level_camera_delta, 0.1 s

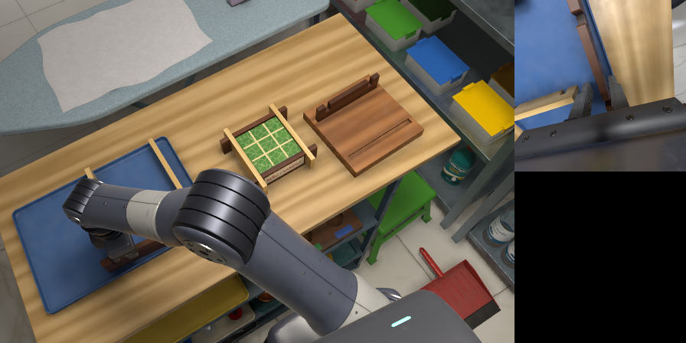R -322 935 321, 1 100 -1, 44 -1 -90, 28. Base. Camera 1009, -5 88 47, 100 5 0

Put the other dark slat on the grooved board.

R500525500500500500500 B500500500
